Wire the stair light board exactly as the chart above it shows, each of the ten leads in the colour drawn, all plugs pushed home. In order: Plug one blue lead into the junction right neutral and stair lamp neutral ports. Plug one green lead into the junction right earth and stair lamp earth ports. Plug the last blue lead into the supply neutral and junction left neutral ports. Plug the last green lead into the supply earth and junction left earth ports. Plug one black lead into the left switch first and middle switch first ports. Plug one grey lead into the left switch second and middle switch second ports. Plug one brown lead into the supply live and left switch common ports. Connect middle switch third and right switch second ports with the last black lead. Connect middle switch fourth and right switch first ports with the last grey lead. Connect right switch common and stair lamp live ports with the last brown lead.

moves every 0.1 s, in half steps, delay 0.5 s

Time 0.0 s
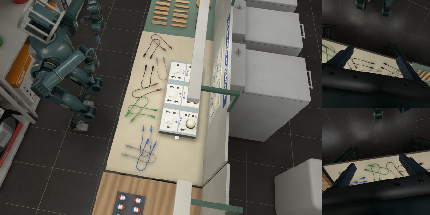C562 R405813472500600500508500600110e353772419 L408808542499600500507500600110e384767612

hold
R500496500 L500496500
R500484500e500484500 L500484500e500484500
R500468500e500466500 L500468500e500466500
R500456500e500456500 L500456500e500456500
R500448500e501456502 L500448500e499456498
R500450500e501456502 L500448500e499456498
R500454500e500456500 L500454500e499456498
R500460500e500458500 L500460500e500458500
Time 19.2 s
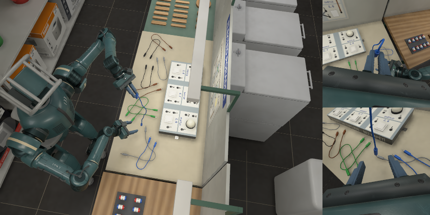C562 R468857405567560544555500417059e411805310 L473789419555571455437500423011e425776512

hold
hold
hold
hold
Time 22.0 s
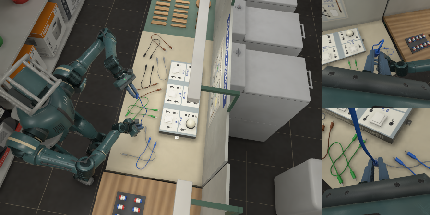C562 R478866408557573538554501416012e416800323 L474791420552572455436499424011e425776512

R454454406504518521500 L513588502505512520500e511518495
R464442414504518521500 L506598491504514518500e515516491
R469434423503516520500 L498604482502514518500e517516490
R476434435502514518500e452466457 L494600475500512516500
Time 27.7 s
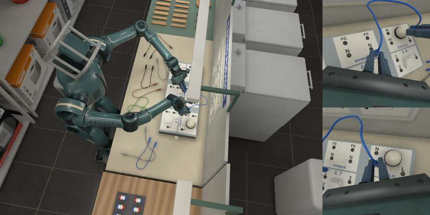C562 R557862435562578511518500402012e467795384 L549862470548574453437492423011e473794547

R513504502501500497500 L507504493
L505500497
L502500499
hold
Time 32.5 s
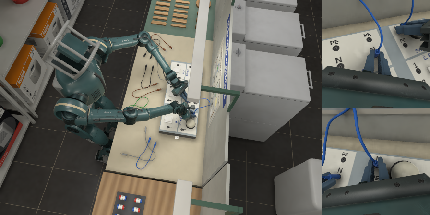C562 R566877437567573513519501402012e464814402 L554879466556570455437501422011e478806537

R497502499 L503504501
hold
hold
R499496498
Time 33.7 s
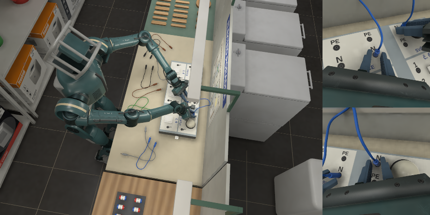C562 R564874436566574513519500402023e466809394 L553877467555571455437500422023e476804540

R436420488498500513500 L446426542508500509500
R441418487497500518500 L450424540511500514500
R450426491496500521500 L455432534512500516500
R461440493496500521500 L465444526512502516500
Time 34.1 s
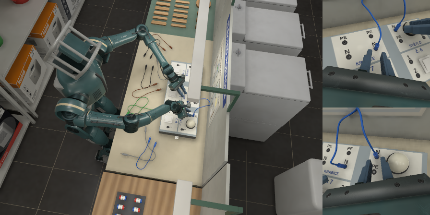C562 R555865435566574513519500402023e466794379 L546867474555571456437500422023e470797552

R474458495496500517500 L475460517511502514500
R483472496497500511500 L486472511508500509500
R492486498 L494488506
R498496501499500503500 L498496501501500502500
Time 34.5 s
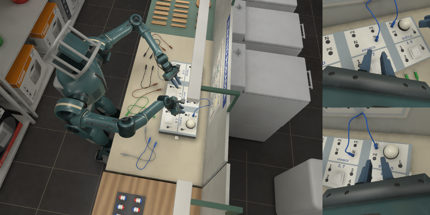C562 R541846431557581511519501402023e463780370 L533849483549578462438501422023e461788562

hold
hold
B499500500
B492504500
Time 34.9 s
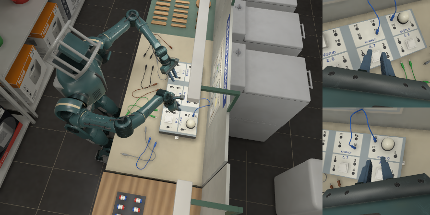C562 R536839431550586510518501402023e462776369 L530843486543583466437501422023e459785563

B478511500
B464517499
R493494504 B455521499
B453522499
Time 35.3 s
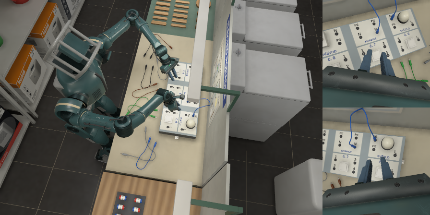C562 R536839431549587510519500402023e462776369 L529843486543584466437501422023e459785563

B458521500
B469516500
B483508500
hold
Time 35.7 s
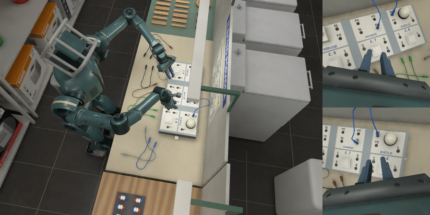C562 R527839437549587510518500402023e449776377 L520843493543584466437500422023e447785571

hold
hold
hold
hold
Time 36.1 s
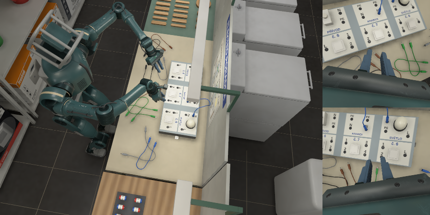C562 R511838448549586509518500402023e436776387 L504843504543584466437501422023e434785580

hold
R499500498500500500537 L499502498
R492502491501500497500 L492506491502492503500
R482504478 L480512479504484507500
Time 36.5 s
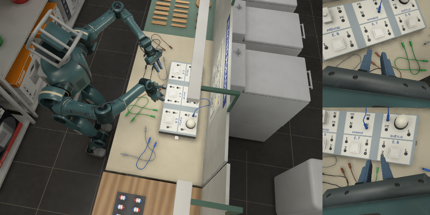C562 R511839447549587509518500402023e436776386 L505843503543584466437501422023e435785579

R467508457501500494500 L466520460507470512500
R453510442501498490500 L452528445509458518500
R439512427503498486500 L441530431511448526500
R431514418503500486500 L432528424509440534500e566480396
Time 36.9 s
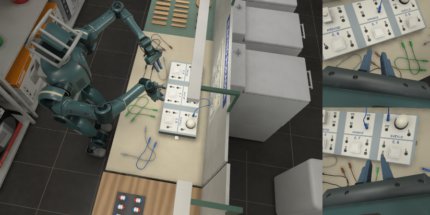C562 R510839447550586510518500402036e436776385 L504843502543584467439500421023e435785579

R430516416503500486500 L429522422506436541500e559484389
R429516419504498488500 L430516423504436545500
R430516421503498489500e416520416 L432514424499438548500
R432516424502498487500e408524423 L433516426494442551500
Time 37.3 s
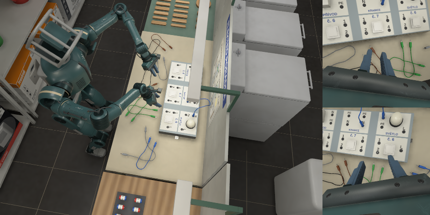C562 R501841435556582511519500402060e428775370 L494848491538591485464500407023e445782567

R436514426503500486500e400532428 L436522429487444552500
R437514428504500488500e393548436 L438528430482444551500
R439512427502498487500e382552446 L439540432474444549500
R439512427502498487500e370550456 L440552433470446547500
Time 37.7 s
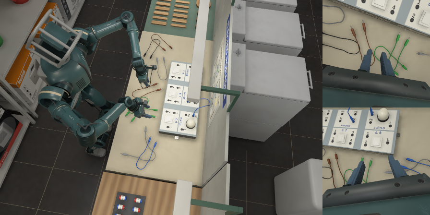C562 R488844419563576513520501402060e412778350 L481852477515599501505500400023e456781545

R441514431503500489500e373548472 L444562436466448544500
R448512434503500489500e376538485 L449570440463450539500
R457510444501500490500 L458574451465458531500
R465506458502500492500 L468572463471468522500
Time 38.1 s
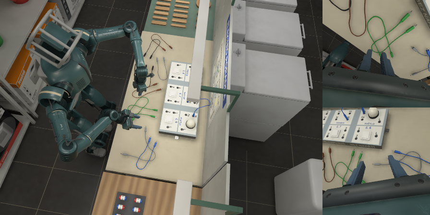C562 R472847400571568515521500402060e388787336 L466858459476596485551500414023e459791538

R479504473 L481564477481480511500
R489504486 L490554487489490505500
R496502493500500500500 L497538495494496501500
L500524500
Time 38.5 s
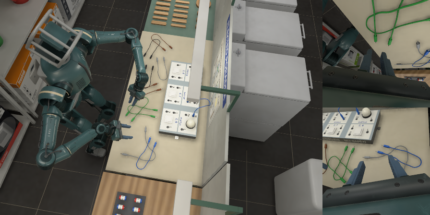C562 R461850388576563517521500402060e362796332 L455871447461581455576501435023e456810542

L500512500
hold
hold
hold
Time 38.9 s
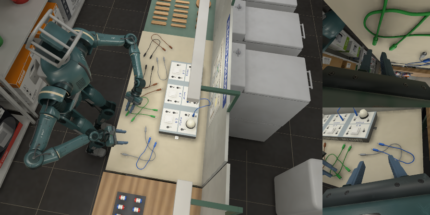C562 R457850382578560517521500402060e354797333 L451885443462570440584500446023e453821544

L499500503
L496504505
L493508504
L491508505
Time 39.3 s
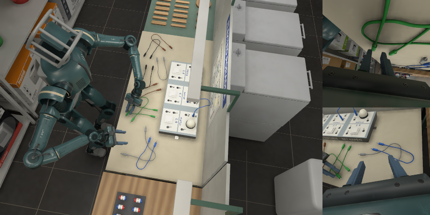C562 R457850382578560517521500402060e354797333 L451886443462571440584500446023e453821543

L493508504502498499500
L498508504
L499508503
L500510500
L500512500
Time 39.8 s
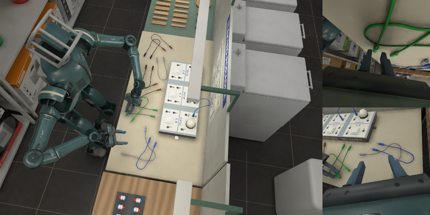C562 R457850382578560517521500402060e354797333 L449888444462571440584500446023e452822544

L500510500
L500510500
L500500500
hold
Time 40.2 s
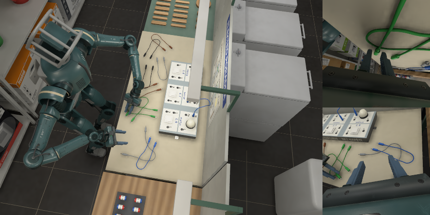C562 R457850382578560517521500402060e354797333 L449889444463571440585500447023e452822544

hold
hold
hold
hold
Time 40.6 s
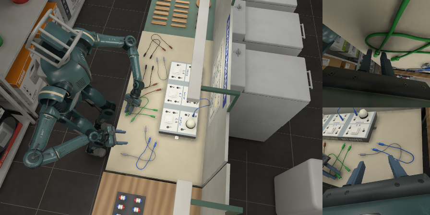C562 R457850382578560517521500402060e354797333 L449890444463571440585500447023e452823544

hold
hold
L502498499500500500477
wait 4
L500492500
L500480500500502500500
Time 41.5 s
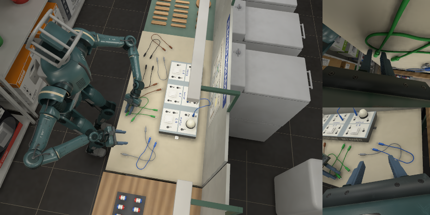C562 R457850382578560517521500402060e354797333 L449890444463571440585500447012e452823544

L502464499505506497500
L503450498510512494500
L510436496519522486500
L514424496527530479500
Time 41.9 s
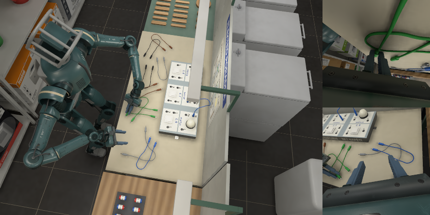C562 R457850382578560517521500402060e354797333 L449890444463571440585500447011e452822544

L518420496533540470500
R499500503 L523420495535546465500
R501502509 L525416494533548459500
R502502515 L524416497528550454500
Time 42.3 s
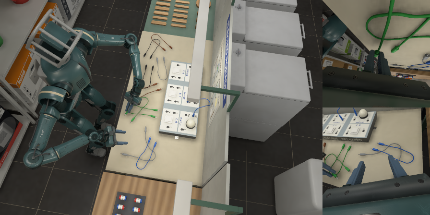C562 R457850382578560517521500402060e354797333 L451877444462580453577500437011e456813541

R504504521500498500500 L524414497525552452500
R503506528500496500500 L524414497519552451500
R504506537500494500500 L523412495515554451500
R507508545500494500500 L524410497508554453500
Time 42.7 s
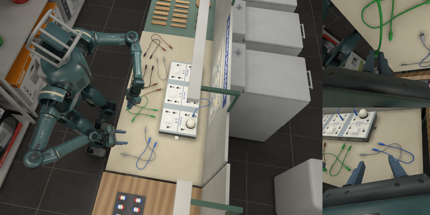C562 R457851384578560517521500402060e355797333 L457859443477596486551500414011e460793525

R509510558500494500500 L524408497503556451500
R509510567500492500500e570506504 L524408497499556452500e487462513
R509512572500490500500e572518507 L521408496494554456500e478446541
R511512571500490500500e568532512 L520412497489552462500e475444555
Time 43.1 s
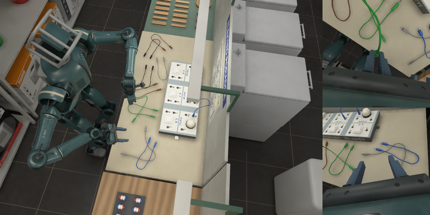C562 R458852389577560519524500403060e361796332 L462842442507600501518500402011e457774515

R510510566500492500500e558544514 L516418500487548468500
R508510559500494500500e547546516 L513426499489544474500
R508508547500494500500e537538515 L512436500490540480500
R506506541499494498500e530536514 L509440499491536485500
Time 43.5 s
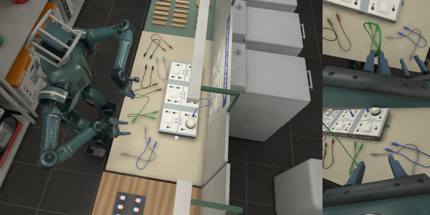C562 R461854405576560524530500405060e375798333 L468820441542590488472500404011e453762520

R505506539e531534516 L509442499490534487500
R506506536500496500500e527532517 L507446500490532487500
R505504532500496500500e520530514 L507454500490528492500
R504504526500496500500e516522511 L506460499491524494500
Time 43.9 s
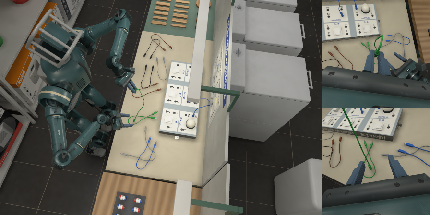C562 R462856417575560528535500406060e386806336 L470805441549580466443501418011e450757533

R503504520e512516509 L504470500494518494500
R503502512500498500500e509510506 L502480499495510496500
hold
R500500500 L500498500500502500500
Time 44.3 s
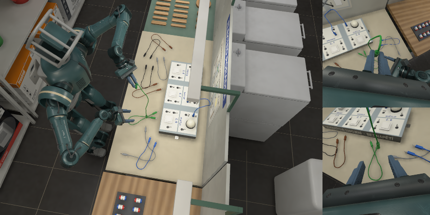C562 R463857425574560530538500407060e392814340 L472794441545573449425500433011e449759543

L500500500
L500500500500500500500
hold
hold
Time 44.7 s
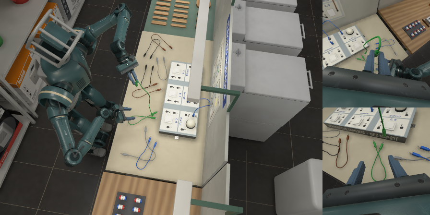C562 R464858427574560531539500408060e394816341 L472790441543571444421500438011e448760546

hold
hold
hold
hold
